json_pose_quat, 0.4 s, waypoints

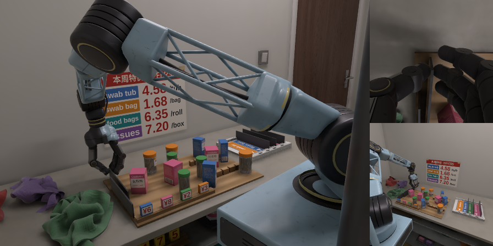R 783 211 58, -2 -10 -99, -10 -99 10, 2, tips 0 -13 176, 30 18 178, 0 12 178, -30 18 178. Camera -156 552 499, 76 -58 -28, -61 -79 -4
{"arm": {"position": [0.783, 0.211, 0.058], "rotation": [0.051, 0.997, -0.052, -0.007], "gripper": 0.002, "thumb": [0.000, -0.013, 0.176], "index": [0.030, 0.018, 0.178], "middle": [0.000, 0.012, 0.178], "ring": [-0.030, 0.018, 0.178]}}

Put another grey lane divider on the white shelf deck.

{"arm": {"position": [0.734, 0.218, 0.059], "rotation": [0.048, 0.998, -0.052, -0.003], "gripper": 0.009, "thumb": [0.000, -0.016, 0.176], "index": [0.030, 0.021, 0.178], "middle": [0.000, 0.016, 0.179], "ring": [-0.030, 0.021, 0.178]}}
